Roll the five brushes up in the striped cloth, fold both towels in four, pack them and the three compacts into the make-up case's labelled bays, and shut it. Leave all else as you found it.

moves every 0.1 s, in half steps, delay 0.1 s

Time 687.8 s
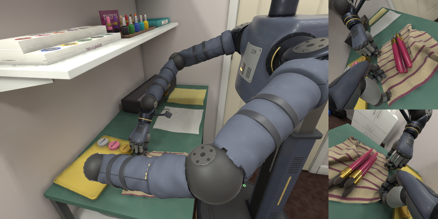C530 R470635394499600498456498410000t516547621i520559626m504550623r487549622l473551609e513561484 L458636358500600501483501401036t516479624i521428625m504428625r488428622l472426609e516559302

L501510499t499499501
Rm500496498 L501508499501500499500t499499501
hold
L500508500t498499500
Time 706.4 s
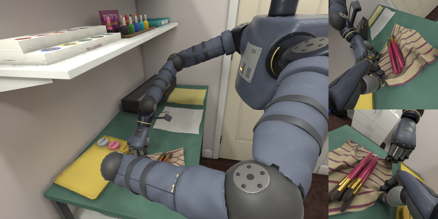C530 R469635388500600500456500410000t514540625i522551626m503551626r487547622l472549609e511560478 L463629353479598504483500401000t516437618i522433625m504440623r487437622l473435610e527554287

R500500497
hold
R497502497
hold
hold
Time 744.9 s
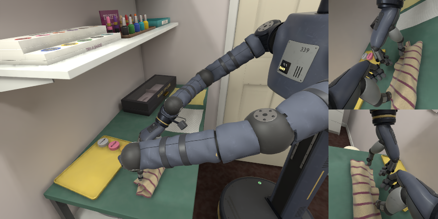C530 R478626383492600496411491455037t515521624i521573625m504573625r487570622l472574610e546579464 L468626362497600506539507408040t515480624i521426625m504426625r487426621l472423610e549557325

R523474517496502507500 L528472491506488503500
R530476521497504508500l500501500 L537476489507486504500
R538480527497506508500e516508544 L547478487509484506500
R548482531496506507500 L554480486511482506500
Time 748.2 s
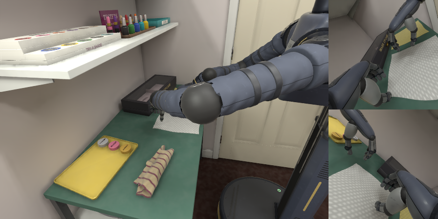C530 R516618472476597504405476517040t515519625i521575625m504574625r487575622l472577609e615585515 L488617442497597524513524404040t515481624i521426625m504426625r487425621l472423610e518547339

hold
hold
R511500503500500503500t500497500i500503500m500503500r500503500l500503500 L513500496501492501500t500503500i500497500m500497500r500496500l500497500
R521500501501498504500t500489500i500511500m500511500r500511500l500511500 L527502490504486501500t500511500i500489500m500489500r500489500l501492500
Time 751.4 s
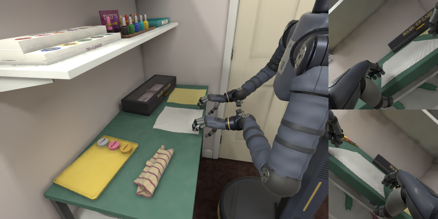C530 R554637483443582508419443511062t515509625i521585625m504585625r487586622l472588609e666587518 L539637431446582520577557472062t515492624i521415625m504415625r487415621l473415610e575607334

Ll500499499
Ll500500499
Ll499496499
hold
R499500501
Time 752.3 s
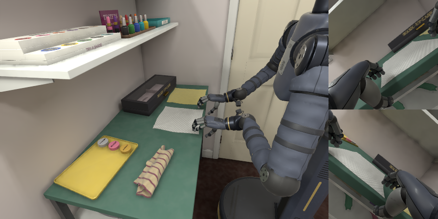C530 R554637483443582508419443511062t515509625i521585625m504585625r487586622l472588609e666587519 L539637431446582520577557472062t515492624i521415625m504415625r487415621l474418611e574607334

R500502500 L500502500
R499510499e497502500 L500508500
R500516497e496506496 L500514500
R500518497e497508494 L500518500
R499518496 L500516500l500501500
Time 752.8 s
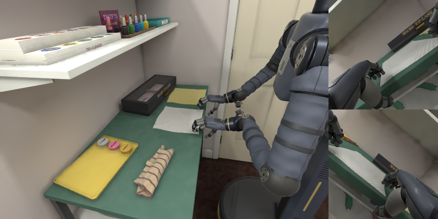C530 R553638483443582508419443511062t515509625i521585625m504585625r487586622l472588609e665588518 L539638431446582520577557472062t515492624i521415625m504415625r487415621l473416611e575607334

R500512497 L501510499l499496499
R501506499 L501506499
R503504500 L501506499
R503504500 L503504500l500499499
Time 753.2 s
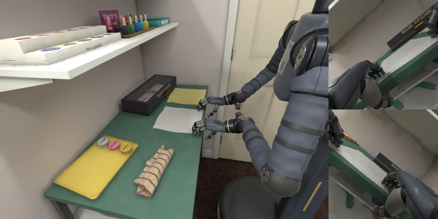C530 R553641483443582508419443511062t515509625i521585625m504585625r487586622l472588609e665589517 L539641431446582520577557472062t515492624i521415625m504415625r487415621l473414610e575608334

R507502499 L508502500l500499499
R511502497 L514500497l500500499
R516500496i500499500 L516500496l500500499
R516500496m500498500 L516500496l500501500
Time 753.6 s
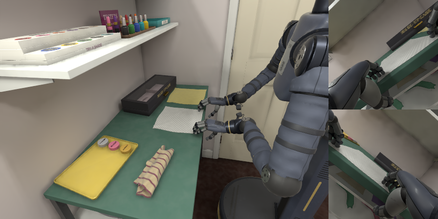C530 R555642482443582508419443511063t515509625i521586625m504587625r487586622l472588609e667589517 L541641431446582520577557472063t515492624i521415625m504414625r487415621l474416611e576608333

R516500496i500498500 L516500496l499495498
R516500496 L517500494
R516502496 L516500496
R516502496 L516500496
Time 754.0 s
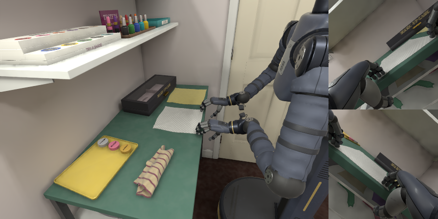C530 R558641481443582508419443511062t515508624i521586625m504586626r487586622l472588609e668588517 L544641430446582520577557472063t515492624i521415625m504414625r487415621l474417611e578608333

R516500496i501498500m500498499 L516500496
R516500496m500497499 L516500496l500501500
R513500496 L516500496l499496499
R511500497i500501500 L516500496
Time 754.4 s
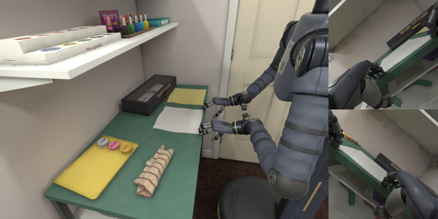C530 R561641480443582508419443511061t515508624i521584625m504585625r487586622l472588609e671587517 L547642429446582520577557472062t515492624i521415625m504414625r487415621l474417611e580608332

R507500499 Le499498501
R503500500m500501501 Ll500499499
Ll500499499
L500500500l500500499
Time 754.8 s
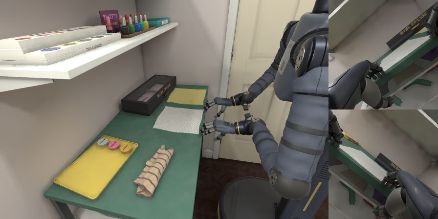C530 R563641480443582508419443511061t515508624i522585625m504584625r487586622l472588609e672586517 L549641428446582520577557472062t515492624i521415625m504414625r487415621l473414610e580608332

R499498499 L499498501l499500500
R493492501 L492490503l499496499
R483486503 L483486506
R475490506 L476490507
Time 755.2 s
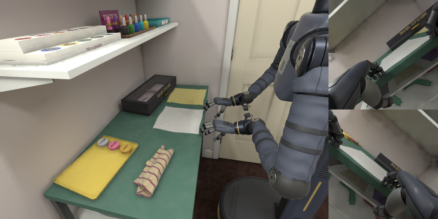C530 R562641480443582508419443511062t515508624i521585625m504585626r487586622l472588609e671586517 L548641428446582520577557472062t515492624i521415625m504414625r487415621l474418611e580608332

R469496506 L469498509l500500499
R469500506 L466500509l500500499
R472500506e476506502 L469500509
R482504504e483504503 L477504506l499495498
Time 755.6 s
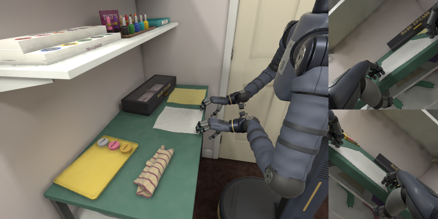C530 R556640481443582508419443511062t515508624i521585625m504585626r487586622l472588609e668588517 L542640430446582520577557472062t515492624i521415625m504414625r487415621l474418611e577608333

R489506503 L489508503
R493508501 L494508503
R494506503 L496508501
hold
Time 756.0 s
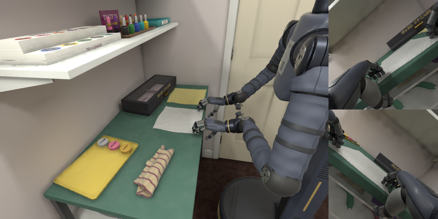C530 R553641482443582508419443511062t515508624i521585625m504585626r487586622l472588609e665589517 L539641431446582520577557472062t515492624i521415625m504414625r487415621l474416611e575608334

R500502500
R500502500
hold
L499500501
hold
R500502500m500500499
hold
Lm499500501
R499502499i499500500
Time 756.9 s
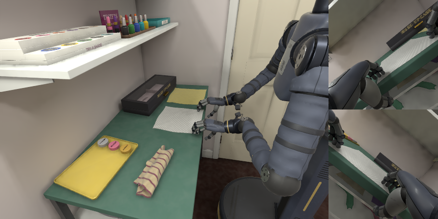C530 R553642482443582508419443511062t515508624i521585625m504586625r487586622l472588609e665589517 L539641432446582520577557472062t515492624i521415625m504414626r487415621l474416611e575608334

hold
hold
Rm500499501 L499502499
hold
L500504500m501501500
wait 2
L500504500m500501499
hold
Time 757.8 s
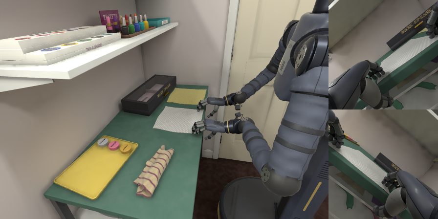C530 R553641482443582508419442511062t515508624i521586625m504586625r487586622l472588609e665590516 L539642431446582520577558472063t515492624i521414625m504414625r487415621l474416611e575608334

Ri501500500
Lm500502500
hold
Li500501501
R503502500 L501502499m500503500
R507502499 L506504497
R510502499i499499500 L511506497l499496499
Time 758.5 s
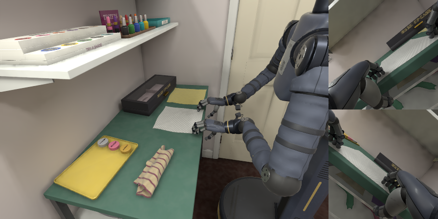C530 R553642482443582508419443511063t515508624i522586625m504587626r487586622l472588609e665590516 L539642431446582520577558472063t515492624i521414626m504413625r487415621l474416611e576608334

R511502497 L513504496m501504500
R513502496m500497500 L514504497i500503500l499500500
R513504496 L516504496i500504500m501506500l500500499
R511504497m500496499 L516506496499500499500
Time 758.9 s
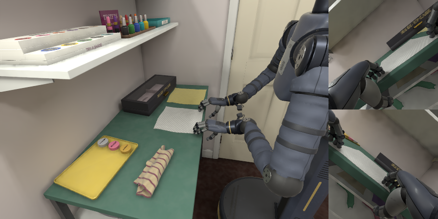C530 R556642481443582508419443511064t515508624i521587625m504588626r487586622l472588609e666589516 L541642431446582520577558472065t515492624i521412626m505412625r487415621l473416611e577608334

R514504497i500497500m500495499 L514506497i499505499m500507500l500500499
Rm500494499 L513506499m499508499l499494498
Rm500494499 Li499506499m499509499l498494498
Ri500496500m500493499 Lm500510499
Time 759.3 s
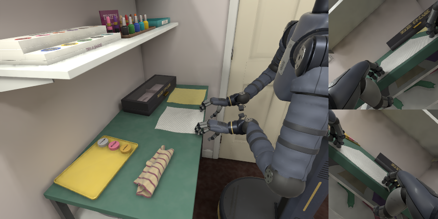C530 R557642481443582508419442511064t515508624i521587625m504588625r487586622l472588609e668589516 L543642430445581520577558472065t515492624i520413625m504411626r487415621l474418611e578608334

Lm500510499
Ri501495500m500493499 Li501505500m500511499
R507504499 L507506499i501505501
R511504497 L513506496m500511499l501500500
R514504497m500493500 L518506496m500512499l499496499
R516504496i500495501 L521506496m500512498l500500499
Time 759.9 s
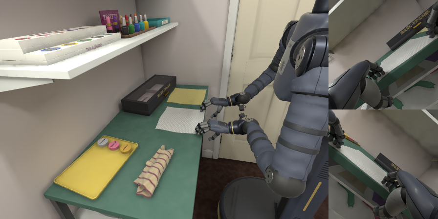C530 R558642481443582508419442511063t515508624i522586625m504586625r487586622l472588609e669588516 L544642430445581520576558472063t515492624i521414625m504413626r487415621l474417611e579608333

R518504496 L521508496l500499499
R518504496499500499500 L520508494i500505500
R518504496m501493499 L520508494l499494498
R516504496i499494500m501492499 L520508494
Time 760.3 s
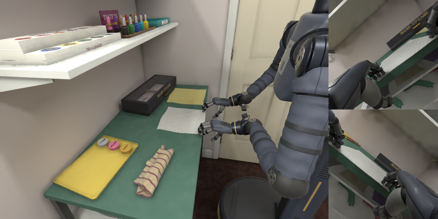C530 R561642480443582508419442511063t515508624i522586626m504586625r487586622l472588609e671588516 L546642429445581520576558472063t515492624i521414626m503414625r487415621l474419611e580608333

R513506496 L518508496m501512498l498494498
R511506497i499494499 L517508497
Ll500501500
Ll499496499
